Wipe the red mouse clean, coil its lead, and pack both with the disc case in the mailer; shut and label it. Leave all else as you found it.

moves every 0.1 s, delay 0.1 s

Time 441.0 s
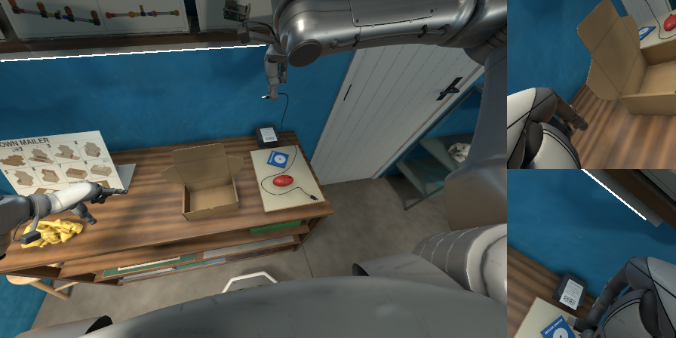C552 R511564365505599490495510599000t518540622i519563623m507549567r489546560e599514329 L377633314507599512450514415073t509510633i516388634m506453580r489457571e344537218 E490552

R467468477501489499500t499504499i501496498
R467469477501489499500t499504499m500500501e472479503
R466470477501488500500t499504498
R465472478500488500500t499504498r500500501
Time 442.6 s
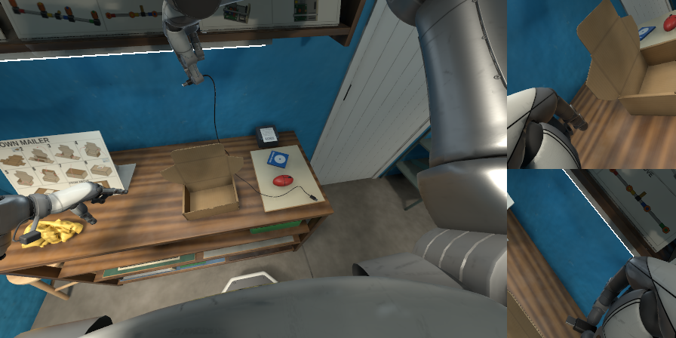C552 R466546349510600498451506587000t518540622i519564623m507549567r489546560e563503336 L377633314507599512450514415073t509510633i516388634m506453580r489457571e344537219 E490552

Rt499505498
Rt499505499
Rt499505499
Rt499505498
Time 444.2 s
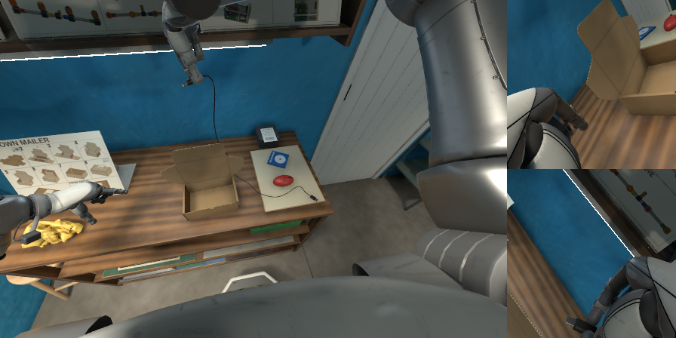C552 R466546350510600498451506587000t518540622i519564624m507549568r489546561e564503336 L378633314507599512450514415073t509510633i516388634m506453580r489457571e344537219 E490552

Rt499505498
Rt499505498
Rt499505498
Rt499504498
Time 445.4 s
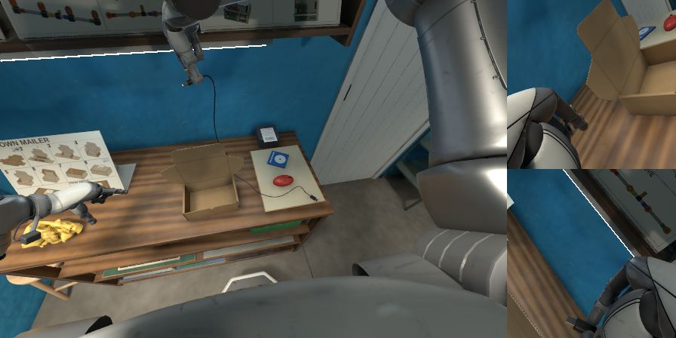C552 R466546350510600498451506587000t518540622i519563624m507549568r489546561e564503336 L378633314507599512450514415073t509510633i516388634m506453580r489457571e344537219 E490552

Rt499505498
Rt499505498
Rt499505498
Rt499505498
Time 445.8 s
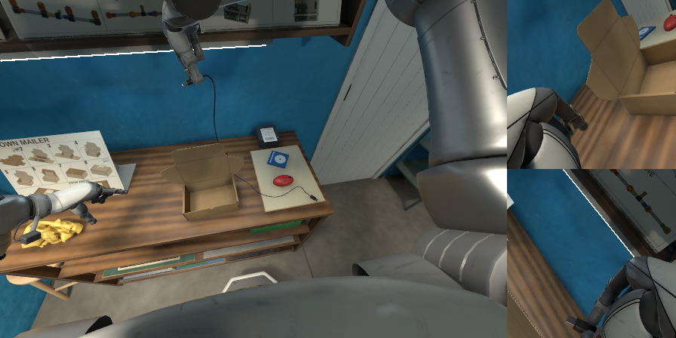C552 R466546350510600498451506587000t518540622i519563624m507549568r489546561e564503336 L378633314507599512450514415073t509510633i516388634m506453580r489457571e344537219 E490552

Rt499505499
Rt499504499
Rt499505498
Rt499505498
Rt499505498
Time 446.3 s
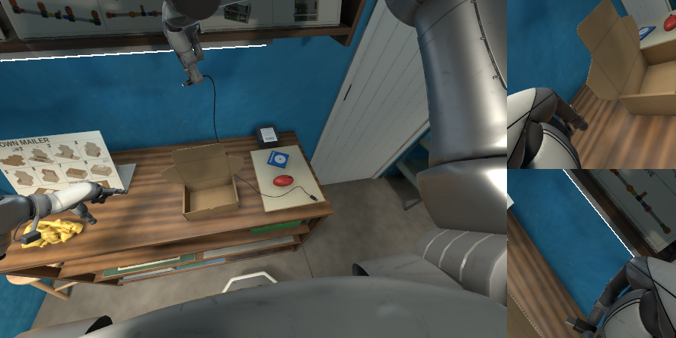C552 R466546350510600498451506587000t518539623i519563624m507549568r489546561e564503336 L378633314507599512450514415073t509510633i516388634m506453580r489457571e344537219 E490552

Rt499505498
Rt499505498
Rt499505498
Rt499505498
Rt499505498
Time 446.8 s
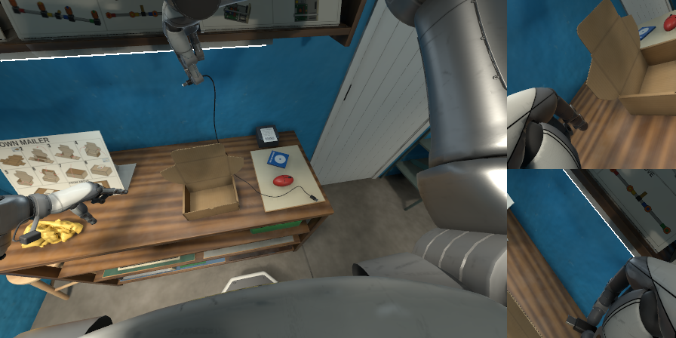C552 R466546350510600498451506587000t518540622i519563624m507549568r489546561e564503336 L378633314507599512450514415073t509510633i516388634m506453580r489457571e344537219 E490552

Rt499505498
Rt499505499
Rt499505499
Rt499505498
Rt499505498
Rt499505498
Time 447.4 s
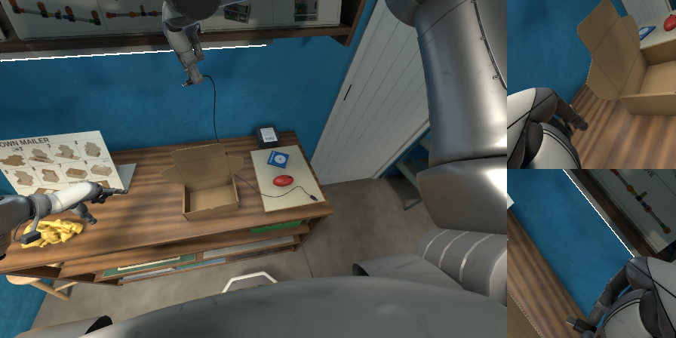C552 R466546350510600498451506587000t518539623i519563624m507549568r489546561e564503336 L378633314507599512450514415073t509510633i516388634m506453580r489457571e344537219 E490552

Rt499505498
Rt499505498
Rt499505498
Rt499505498
Rt499505498
Rt499505498
Rt499505498
Rt499505498
Rt499505499
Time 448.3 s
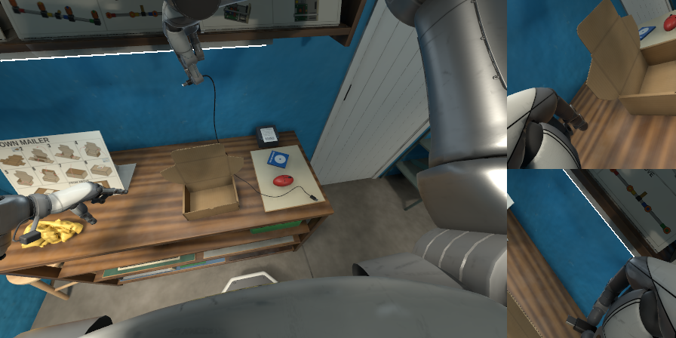C552 R466546350510600498451506587000t518540622i519563624m507549568r489546561e564503336 L378633314507599512450514415073t509510633i516388634m506453580r489457571e344537219 E490552

Rt498504499
Rt498505498
Rt499505498
Rt499505498
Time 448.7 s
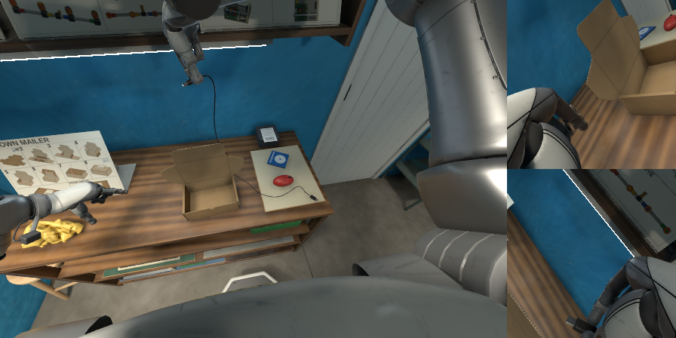C552 R466546350510600498451506587000t518539622i519563624m507549568r489546561e564503336 L378633314507599512450514415073t509510633i516388634m506453580r489457571e344537219 E490552

Rt498505498
Rt498505498
Rt498505498
Rt498505498
Rt498505498
Rt498505498
Rt498505498
Rt498505498
Rt498505498
Rt498505499
Rt498505499
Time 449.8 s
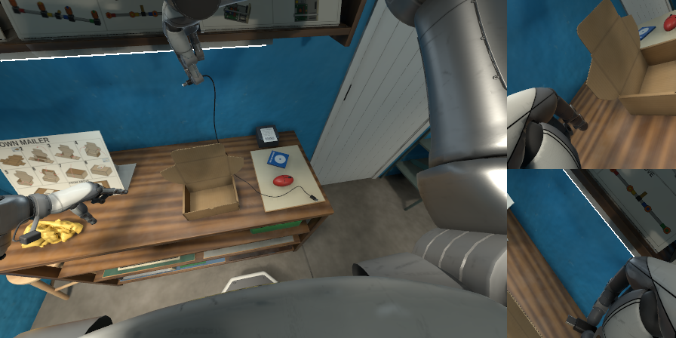C552 R466546350510600498451506587000t518539622i519563624m507549568r489546561e564503336 L378633314507599512450514415073t509510633i516388634m506453580r489457571e344537219 E490552

Rt498505498
Rt498505498
Rt498505498
Rt498505498
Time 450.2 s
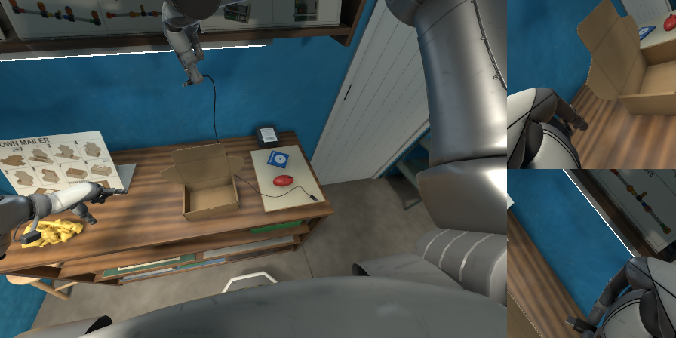C552 R466546350510600498451506587000t518539622i519563624m507549568r489546561e564503336 L378633314507599512450514415073t509510633i516388634m506453580r489457571e344537219 E490552

R503498499t498505498
R513494502499500499500t498505498i501495497
R526489506t498505498
R535486508498500499500t498505498
R539484508497500498500t498505498i501496498
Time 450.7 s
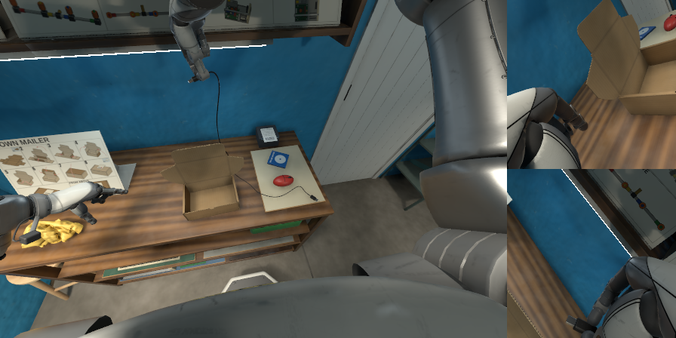C552 R471544351511599497451508587000t518539622i519563623m507549568r489546561e569503335 L378634314507599512450514415073t509510633i516388634m506453580r489457571e345537219 E490552

R540483508496500498500t498505498
R540483508497500498500t498506498i501495498
R541482507497500498500t498507497i501493497
R542482506496500498500t498508497i501492497r500500499
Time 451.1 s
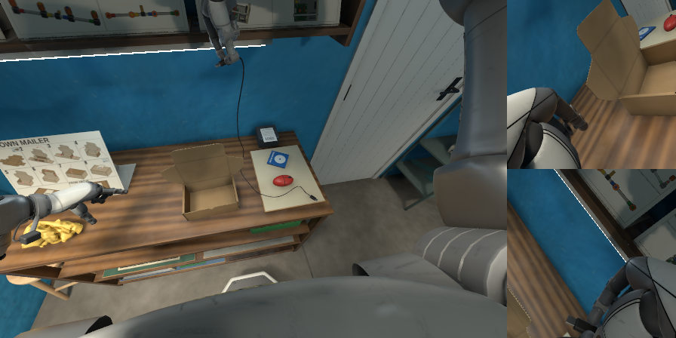C552 R487537355513599493451512586000t518539622i519563623m507549568r489546561e582502331 L377633314507599512450514415073t509510633i516388634m506453580r489457571e344537219 E490552

R543482502496500497500t499510497i502491496e527495485
R543482498497500497500t499511496i502490495m500500499
R541481493498500498500t499511496
R539480488t499511496
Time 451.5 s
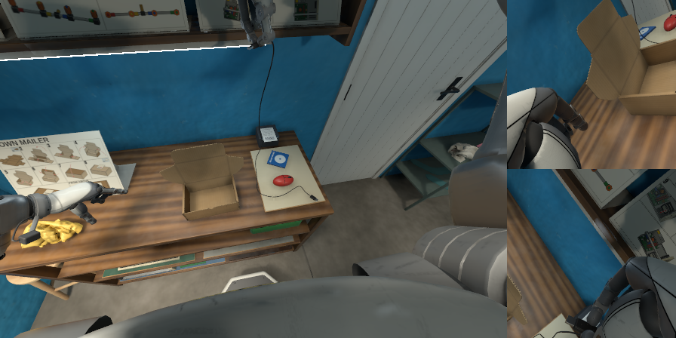C552 R505530356516598488451518585000t518540622i519563623m507549568r489546560e595500324 L377633314507599512450514415073t509510633i516388634m506453580r489457571e344537218 E490552

R531480478499500499500t499511496
R520482468t499511496
R505485460t499510496
R492488458t499510496
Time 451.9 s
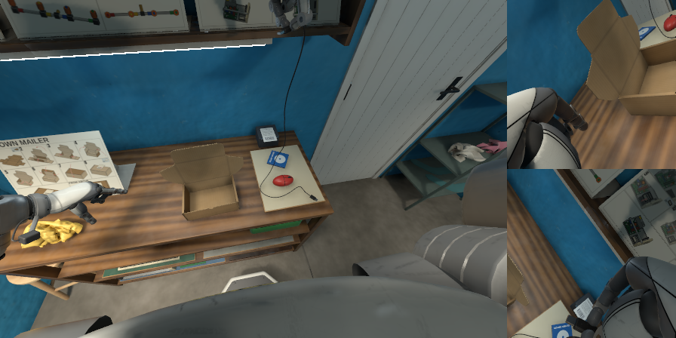C552 R517522347516598487451520585000t518540622i519563623m507549567r489546560e604498316 L377633314507599512450514415073t509510633i516388634m506453580r489457571e344537218 E490552

R480493465t499511496
R471497474t499511496e476484506
R467500483t499510496e471486509
R467502489t499510496e469490511
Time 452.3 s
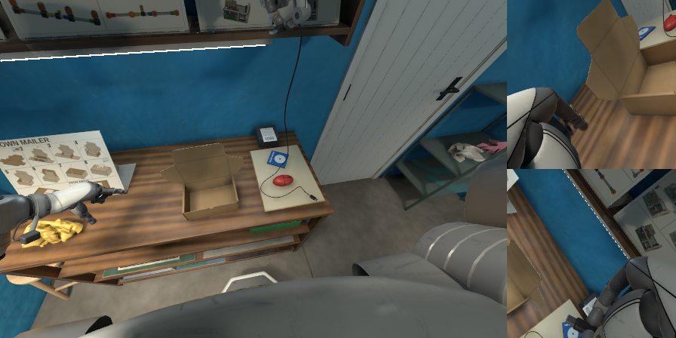C552 R510519333517598487452520585000t518540622i519563623m507549567r489546560e599492316 L377633314507599512450514415073t509510633i516388634m506453580r489457571e344537219 E490552

R468504492t499511496e470493511
R472503492t498507498i501493497
R483501494t498506498i501494497
R495500497t498505498i501495498
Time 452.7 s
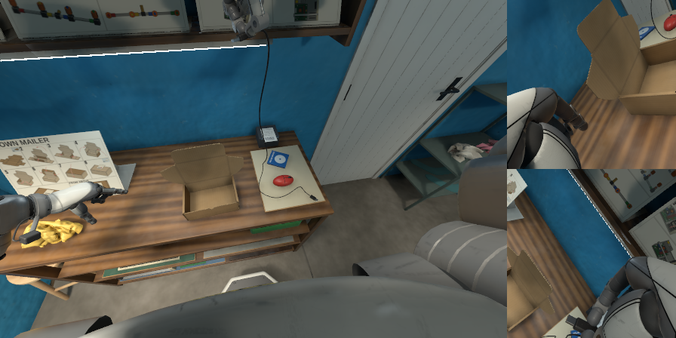C552 R496521330517598486452521585000t518540622i519563623m507549567r489546560e587488320 L377633314507599512450514415073t509510633i516388634m506453580r489457571e344537219 E490552

Rt498504498i501496498
Rt498504498m500500501
Rt498505498r500500501
Rt498505498
